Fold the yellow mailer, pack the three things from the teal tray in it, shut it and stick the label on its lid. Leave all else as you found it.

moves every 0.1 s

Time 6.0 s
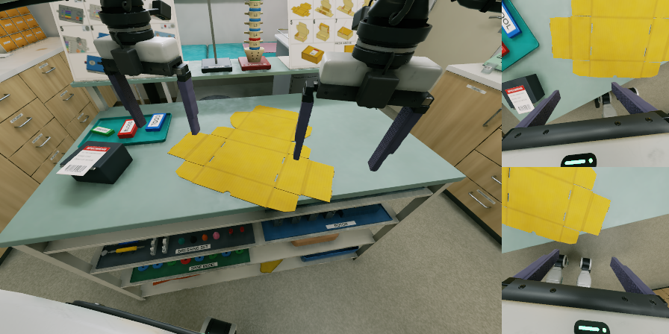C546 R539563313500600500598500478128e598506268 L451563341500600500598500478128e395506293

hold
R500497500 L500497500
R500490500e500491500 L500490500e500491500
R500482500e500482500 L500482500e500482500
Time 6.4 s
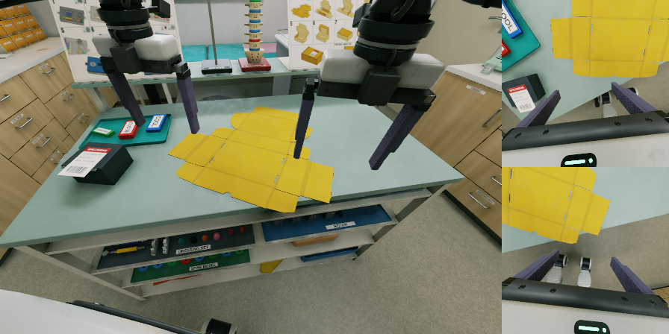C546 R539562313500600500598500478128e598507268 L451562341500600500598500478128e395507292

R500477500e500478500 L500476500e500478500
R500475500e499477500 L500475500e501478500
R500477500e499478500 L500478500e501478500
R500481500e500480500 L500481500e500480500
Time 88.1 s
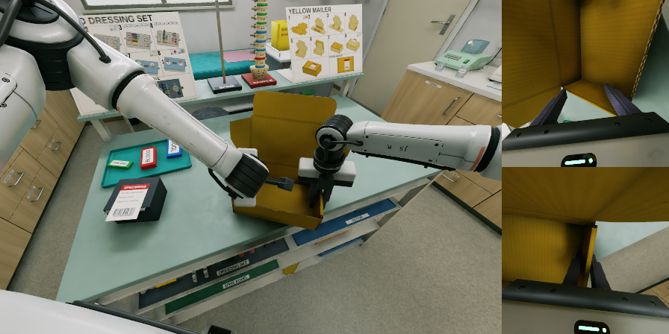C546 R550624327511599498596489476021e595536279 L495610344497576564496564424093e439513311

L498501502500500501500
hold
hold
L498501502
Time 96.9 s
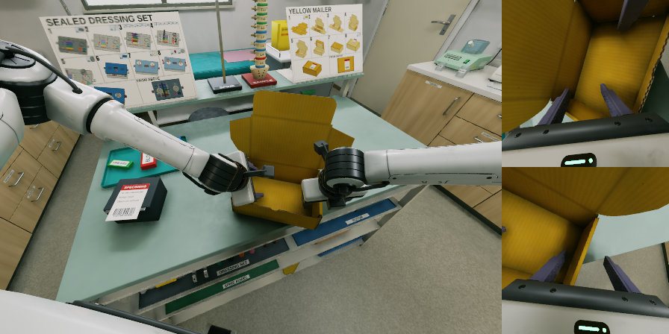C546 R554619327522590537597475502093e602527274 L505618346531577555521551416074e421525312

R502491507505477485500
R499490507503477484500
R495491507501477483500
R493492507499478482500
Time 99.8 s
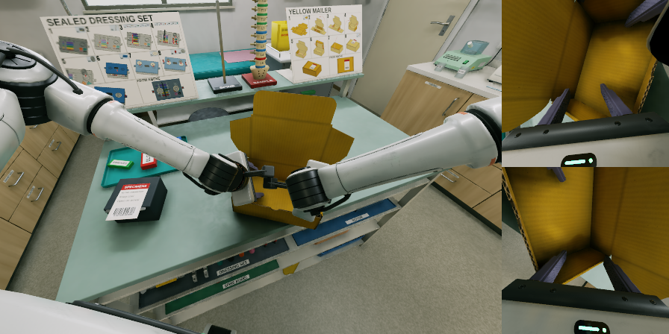C546 R548613334537575555530434569093e581516283 L505618346532577555522551417074e421526313

R506519500
hold
hold
hold
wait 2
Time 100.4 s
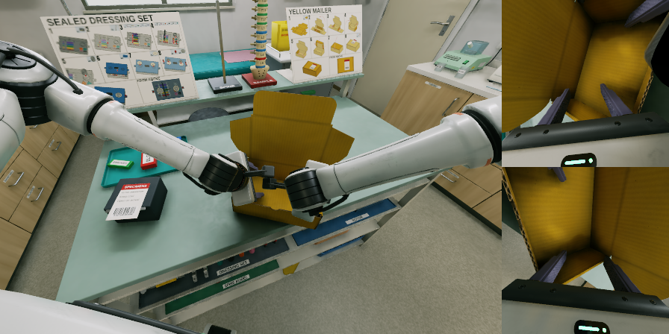C546 R548613334538574555529434569093e580516283 L505618346532577556522551417074e421526313

hold
hold
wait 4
R505515499498499499500
R504512499498499501500
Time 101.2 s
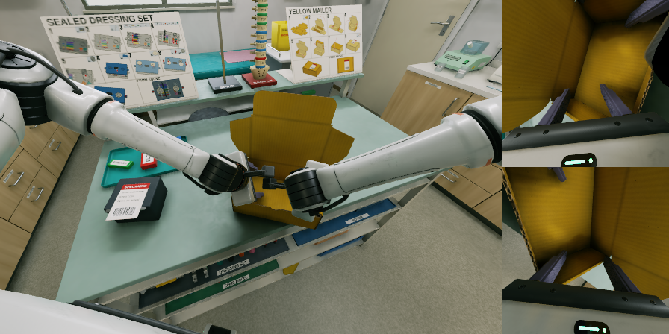C546 R548613334537574555530434569093e580516283 L505618346532577555522551417074e421526313

R502506499499499503500 L501510502
R499499498499499506500 L501505502
R497488495500500510500 L499495500500499502500
R495477493501502514460 L497482497500497502500
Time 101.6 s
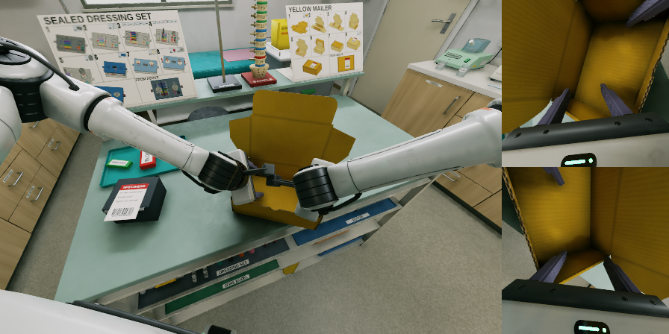C546 R547611331531577555536437569093e585514279 L504617345530578554521550416076e420523311

R494467489501505518460 L495467492499496503500
R495462484500508520460 L492459488497494504460
R500464478498512520460 L489458487496493505460
R507470473496516518460 L486461485494491504460
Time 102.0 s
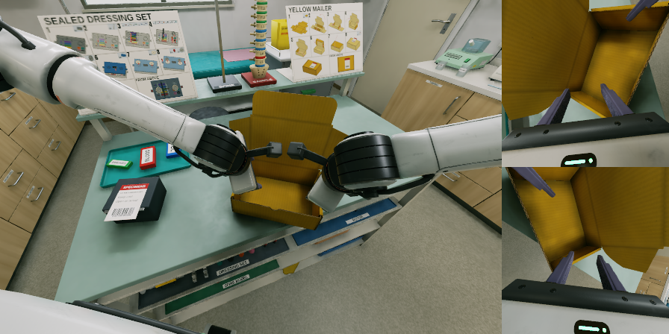C546 R545595325514584553561450562052e600507267 L501600341522582554526548416076e419511307

R516477467493521514469 L478468481491486502500
R523483461489525511500 L469476476488480500465
R526486459488526510500 L463482473486476498500e478486485
R527486459487527510500 L460485472485473497500e473490484
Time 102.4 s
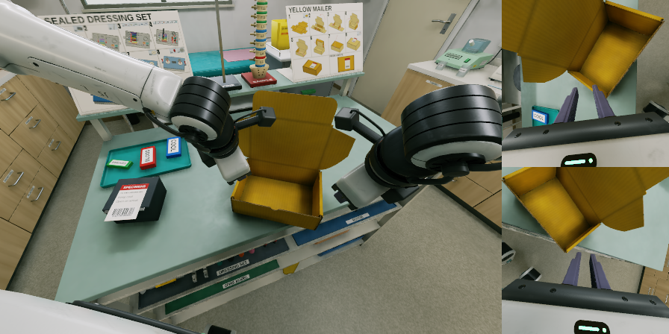C546 R554586308513592537587472541021e612504254 L489589331509590543549534420036e412502301

R527486458487527509500 L459486471485472496500e470495482
R527486458487527509500 L458487471485472497500e468499481
R528486458487527509500 L457486471485473497500e466503479
R527487459487527509500 L458486470485473497500e464506476
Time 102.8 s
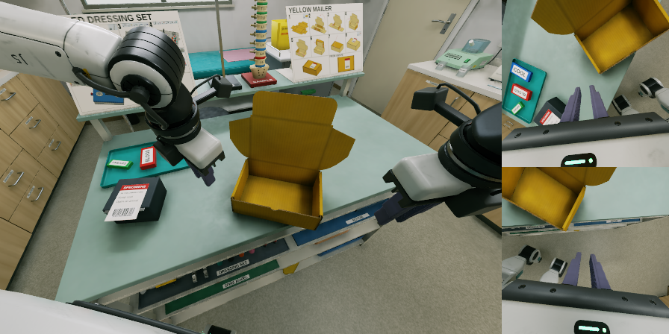C546 R566579290508599515599491506021e622506238 L470582319500597524579515441022e397502292

R523489464488523508500 L459486470484473497500e465510475
R519491472491518506500 L461487472485474497500e466514475
R512495483494511503500 L469490479488479498500e474513480
R505498493 L478494485492486499500e483510485
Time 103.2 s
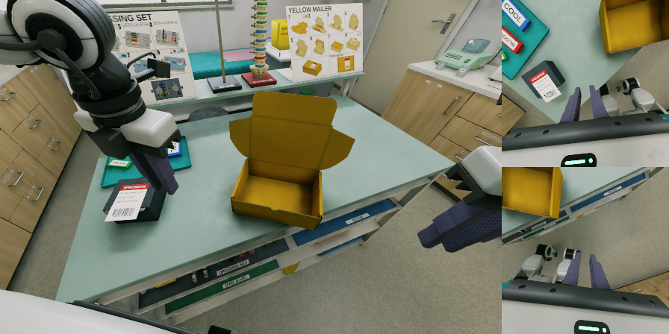C546 R573575278500600501598501480021e628512226 L455576307500600504596501472022e383508282

L489497493496492500500
R501501501499501499500
R501501500
R500501500500500500500
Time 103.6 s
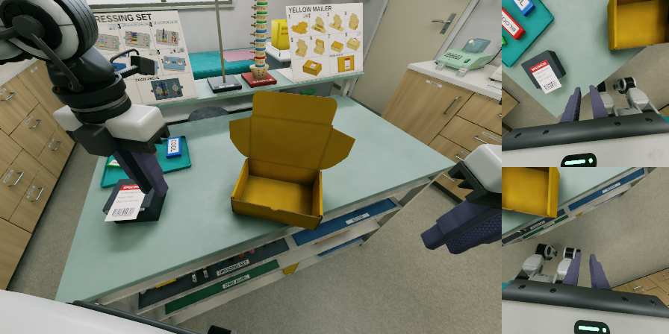C546 R574575278500600500598500478021e628511226 L452575305500600501598500478022e381508280

hold
hold
L499500500
L499499499
hold
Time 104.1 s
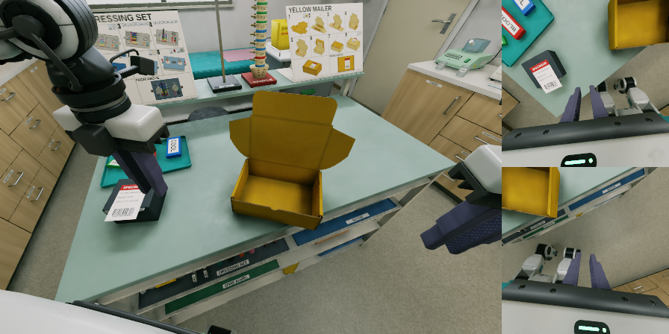C546 R574575278500600500598500478021e628511226 L451575305500600500598500478022e381509279

hold
hold
L496503510501498500540
L492507522502496500540
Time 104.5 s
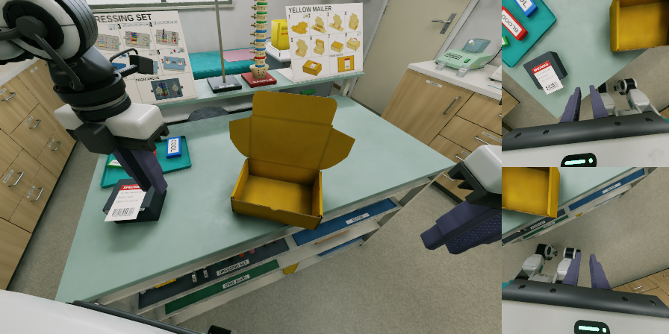C546 R574575278500600500598500478021e628511226 L450576308500600502598500480022e380509280

R500500500 L487511537504494500540
L483515550507492500540e499507503
L481516556508491500540e501506505
L481516558508490500540e502506507
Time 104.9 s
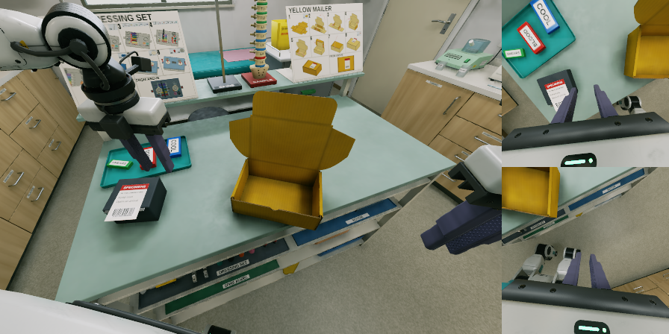C546 R574575278500600500598500478021e628511226 L443582330500599510600501493054e380512281

L480517558509490500533e505508510
L480517558509490501500e505512512
L480517558509490501500
L481516558509490500500
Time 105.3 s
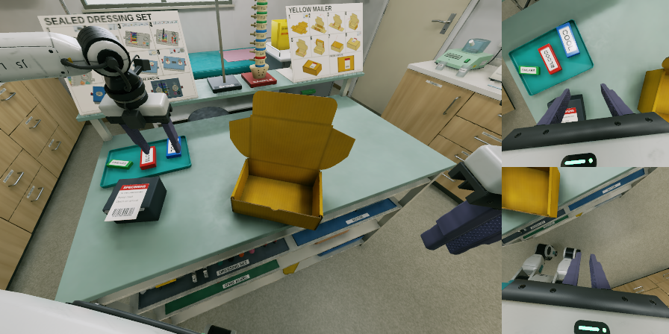C546 R574575278500600500598500478021e628511226 L434590355496598522600502508076e383516287

L481516558509490500500
L481516558509491500500
L483518554508492500500
L485521548506494500500e520507519
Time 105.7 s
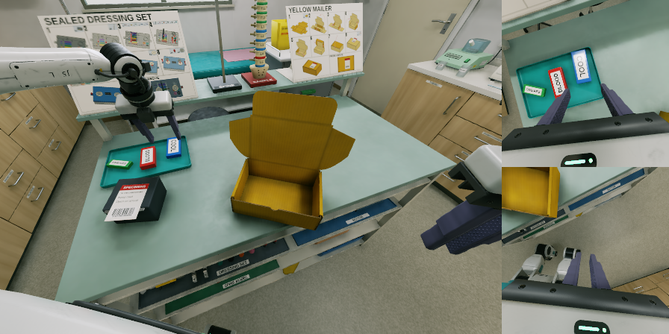C546 R574575278500600500598500478021e628511226 L426598379493595531598500521076e390520295

L487524541504496500500
L490525534
L494520524
L496513515
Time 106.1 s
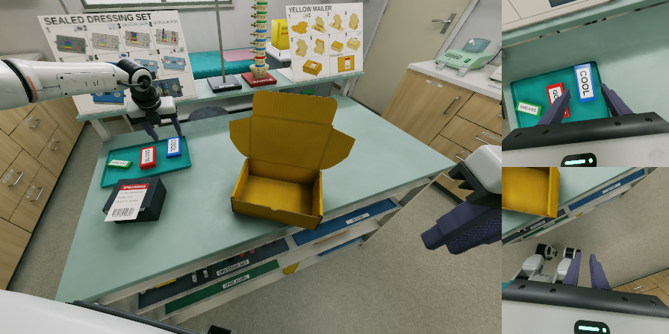C546 R574575278500600500598500478021e628511226 L422607392492594533597500524076e398525302

L498506507
hold
L501500501
hold
hold
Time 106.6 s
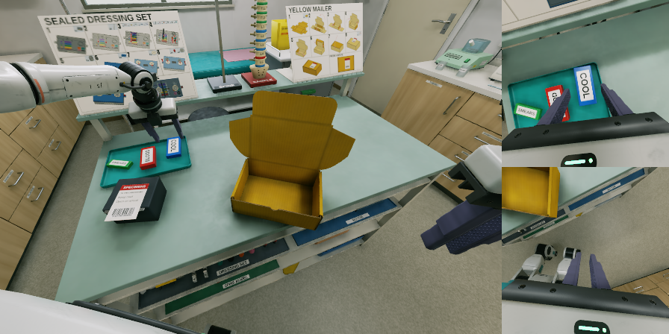C546 R574575278500600500598500478021e628511226 L422608393492594533597500524076e400527303

hold
L499505502
L499510504500499500500
L499517506500498500500
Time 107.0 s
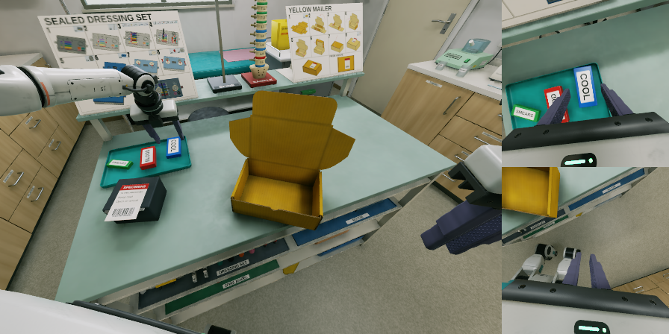C546 R574575278500600500598500478021e628511226 L422611394492594533597500525076e401528304

L498522507500498500500
L498523507
L498520507
L499514506
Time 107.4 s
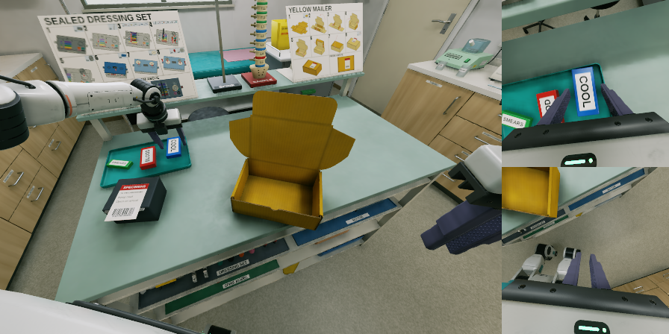C546 R574575278500600500598500478021e628511226 L421621397491594533597500526076e405534307

L499509503
L500505501
hold
hold
L500500501500499500497
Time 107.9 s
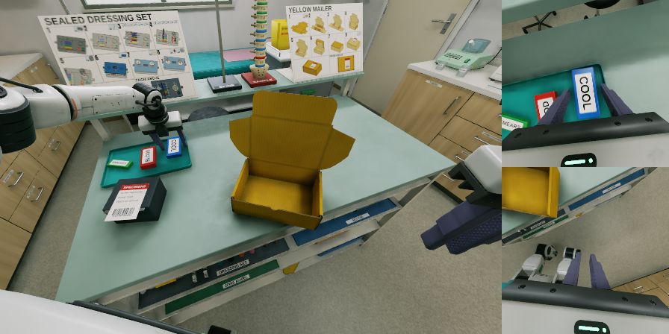C546 R574575278500600500598500478021e628511226 L421622398491594533597500526076e406535307

hold
L500500500
hold
L500500500500500500497
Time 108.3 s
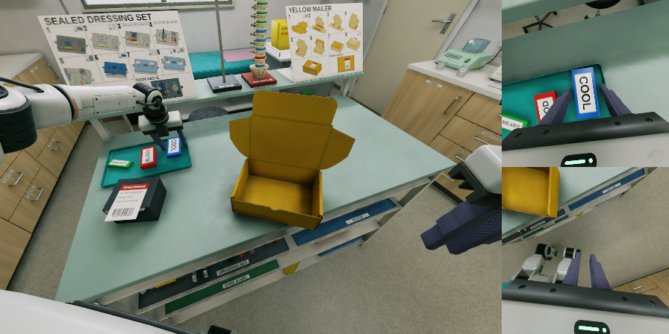C546 R574575278500600500598500478021e628511226 L421622398491594533596500527073e406535307

hold
L500500500500500500497
hold
L500500500500500500497
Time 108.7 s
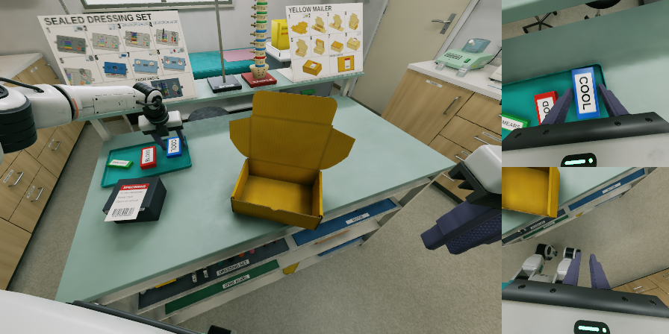C546 R574575278500600500598500478021e628511226 L421622398491594533596500527067e406535307

hold
L500500500500500500497
hold
L500500500500500500497
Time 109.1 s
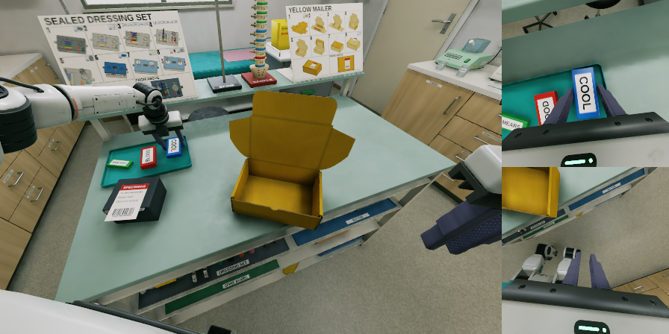C546 R574575278500600500598500478021e628511226 L421622398491594533596500527061e406535307

hold
L500500500500500500497
hold
L500500500500500500497
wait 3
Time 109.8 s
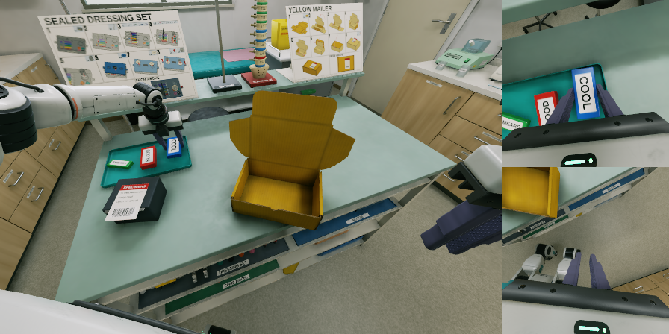C546 R574575278500600500598500478021e628511226 L421622398491594533596500527055e406535307

L500495500
L500489500
L502480499
L505472497500501500500
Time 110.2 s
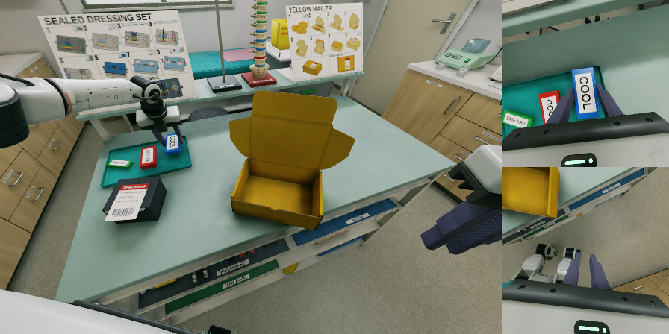C546 R574575278500600500598500478021e628511226 L421616397491594533596500527055e405533307

L511466493500502500500
L517462488500503500500
L521461485500503500500
L524465482500504500500e494477492
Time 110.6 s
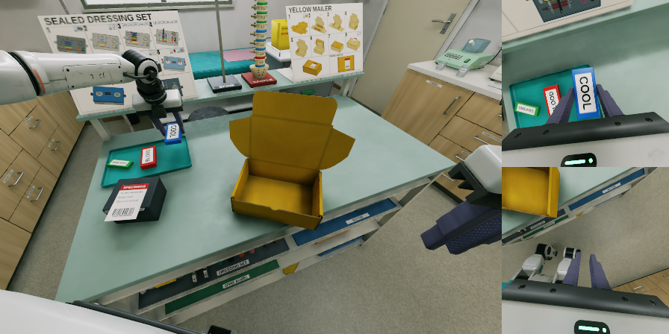C546 R574575278500600500598500478021e628511226 L429600392493594534597500522055e401524304

L529476474500505500500
L534487466499506500500
L537495461499508500500
L539499458500508500500
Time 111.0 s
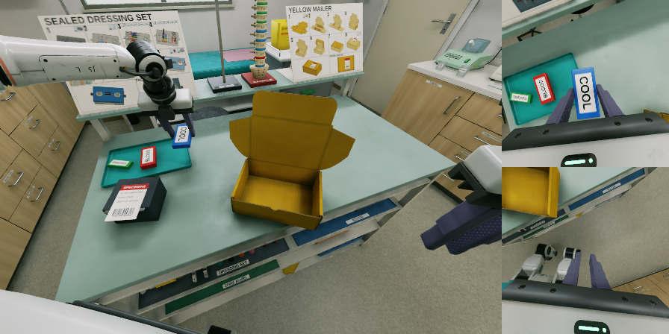C546 R574575278500600500598500478021e628511226 L444595377496594534599500512055e397517299

L540500457500508500500
L540500457499508500500e502490498
L540500457499508500500e505490500
L540500457499508499500e508491502
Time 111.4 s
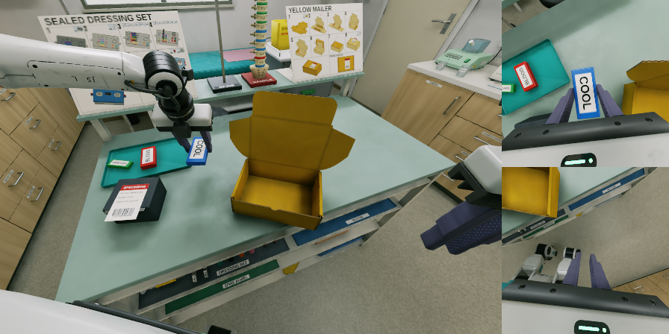C546 R574575278500600500598500478021e628511226 L462595357500594535600500500055e398514298

L542500460499509499500
L545499465499509500500
L549500473499508500500
L553500481499508500500
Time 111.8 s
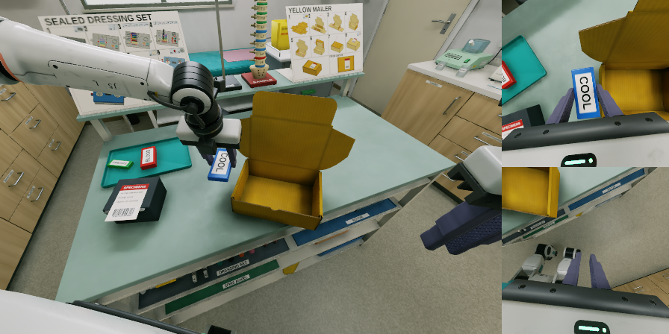C546 R574575278500600500598500478021e628511226 L482595343504594534599500487055e407510302

L556500486500508500500e545494515
L557499488500507499500e547494512
L557499488500506499500e548497510
L557499488500505499500e549499507
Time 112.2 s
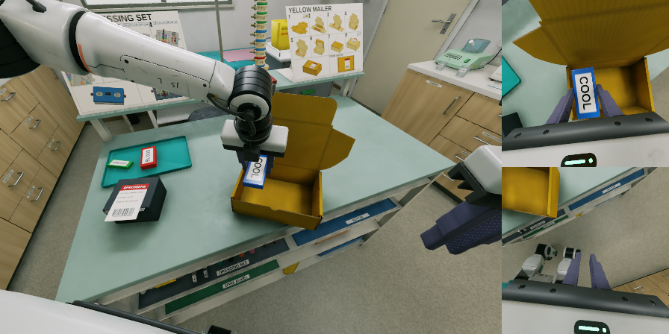C546 R574575278500600500598500478021e628511226 L507595338507594533597501478055e428508308

L557500488500503499500
L555501489
L547506491500501500500
L536510494
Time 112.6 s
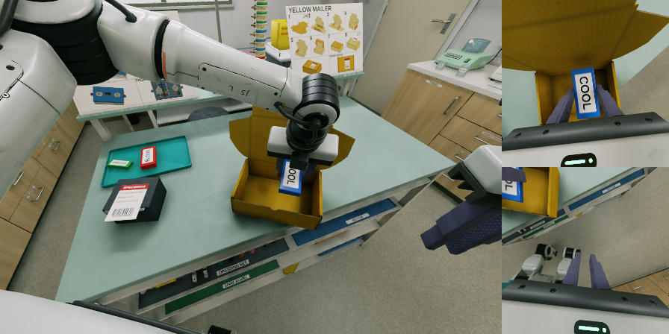C546 R574575278500600500598500478021e628511226 L529596333507594533597501476055e450510309

L524511498
L513509500
L505505500
hold
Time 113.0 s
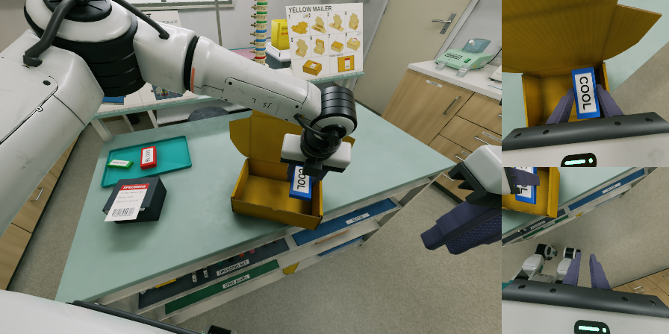C546 R574575278500600500598500478021e628511226 L535600333508594533597500475055e458514308

hold
hold
hold
L500506501
L500514501
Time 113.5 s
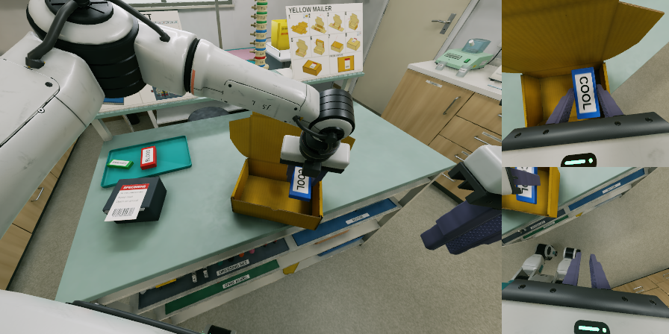C546 R574575278500600500598500478021e628511226 L535601333508594533597500475055e458514309

L499525500
L499532500
L500533500
L500530500
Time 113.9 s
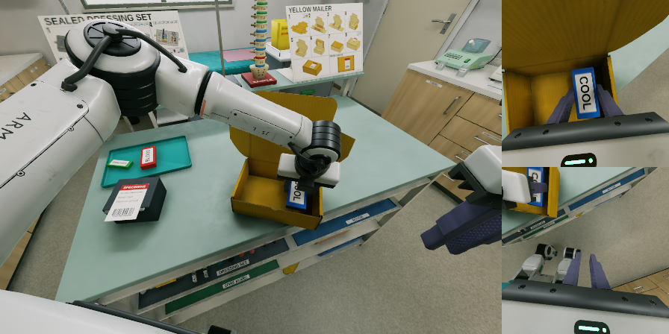C546 R574575278500600500598500478021e628511226 L534615333508594533597500475055e460521310

L500524500
L500518500
L500512500
L500508500500500499508
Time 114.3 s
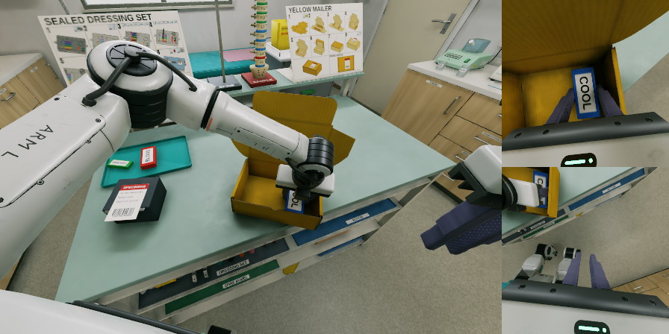C546 R574575278500600500598500478021e628511226 L535622333508594533597500475055e461526310

L500503500
L499501500500500500500
hold
hold
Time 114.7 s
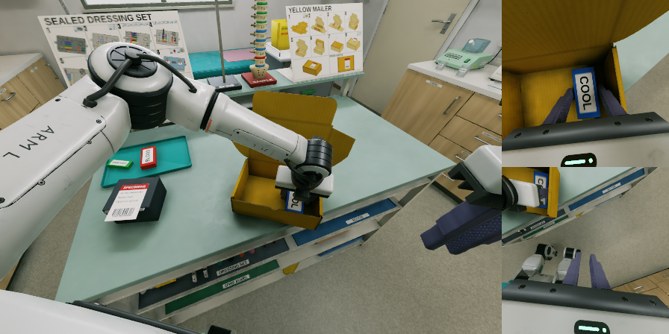C546 R574575278500600500598500478021e628511226 L534623333509594533597500475063e461527311

hold
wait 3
L500493499
L500485498
L499475498e497483498
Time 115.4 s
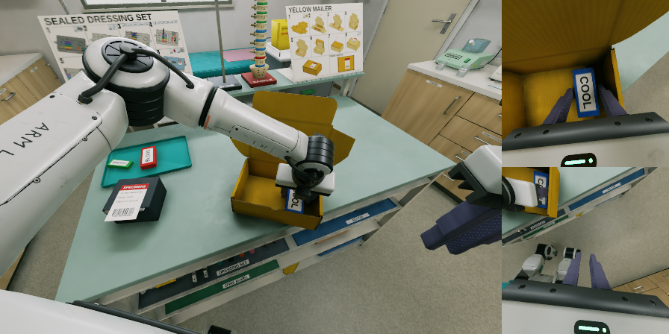C546 R574575278500600500598500478021e628511226 L534620333509594533597500475063e460525310

L499467497500500500510e494478497
L499459496e493476496
L496457496e489476496
L483465501e479479498
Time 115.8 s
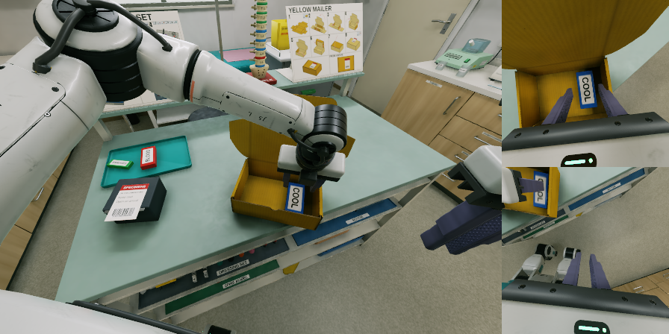C546 R574575278500600500598500478021e628511226 L533603331509594534597500475072e456514309

L468476505500499501500
L453488510499498500500
L444497514499497500500
L440501515499495500500
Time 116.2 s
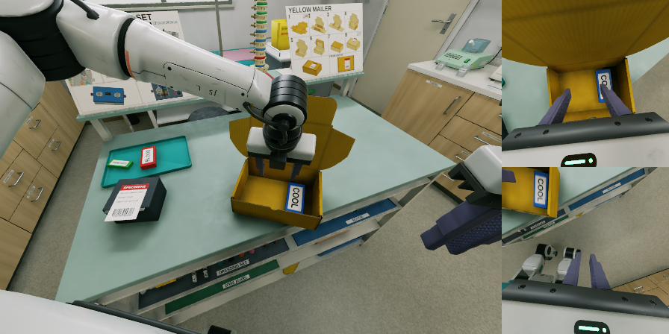C546 R574575278500600500598500478021e628511226 L514596335508594533597499478073e437509309

L440501514500492501500e450497493
L439501514500490501500e453498490
L439500514499490501500e452500487
L439501515499490501500e454504485
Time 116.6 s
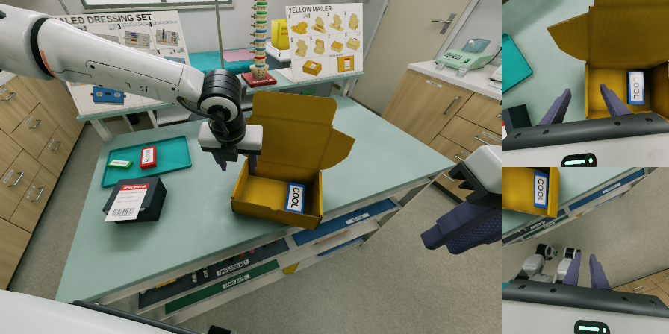C546 R574575278500600500598500478021e628511226 L487597342504594534600499491073e415509305

L440501517499490501500e457506483
L442501520499490501500e461508483
L443500523499490500500e466509483
L443500525500489500500e471509483
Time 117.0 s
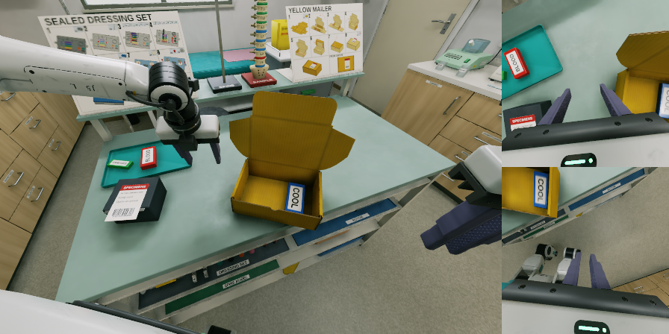C546 R574575278500600500598500478021e628511226 L462597351499595532600499506073e397513298

L443500526500489501500e476510485
L444500527499490501500e478516487
L444501527499490501500e481517489
L443501526500490501500e485513490
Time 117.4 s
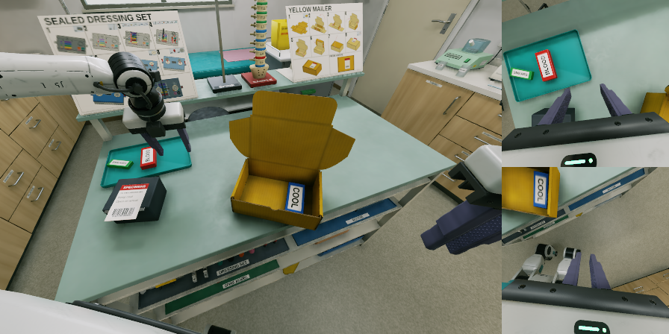C546 R574575278500600500598500478021e628511226 L437597362494595530598499521073e387519291

L444501525500490501500e490507492
L449505523500492500500e494507496
L454510521500494500500e496507498
L461519516
